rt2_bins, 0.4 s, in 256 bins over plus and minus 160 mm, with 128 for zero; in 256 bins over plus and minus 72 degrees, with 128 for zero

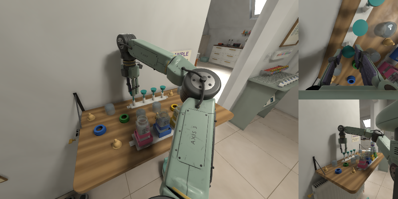R 702 268 115, 0 0 -100, -39 -92 0, 36. Base. Camera 241 26 406, 79 24 -57, 29 -96 0

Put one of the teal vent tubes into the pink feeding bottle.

0 117 121 168 128 128 128 185 128 128 128
